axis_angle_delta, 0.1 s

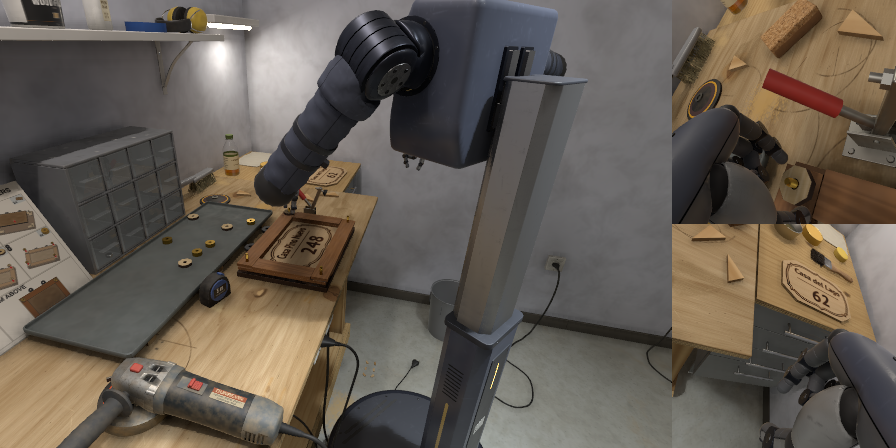R 452 -431 162, 0 0 -100, 98 20 0, 18, tips 15 24 125, 15 69 126, 6 44 74, -9 40 66, -21 39 60. L 584 48 66, 0 0 -100, -98 17 0, 27, tips 15 -18 124, 14 -76 126, 6 -43 74, -10 -41 64, -22 -40 58. Base. Camera -380 701 586, 66 -60 -45, -66 -75 4

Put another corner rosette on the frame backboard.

right position: 0.0 0.0 0.0; gripper: 1.8; thumb: 0.0 0.0 0.0; index: 0.0 -0.1 0.0; middle: 0.0 0.0 0.0; little: 0.0 0.0 -0.1
left position: 0.1 0.1 2.4; rotation: 0.72 0.54 0.43 0.1; thumb: 0.0 -0.1 0.0; index: 0.0 0.0 0.0; middle: 0.0 0.0 0.1; ring: 0.0 0.0 0.2; little: 0.0 0.0 0.1
base: 0.0 0.0 0.0
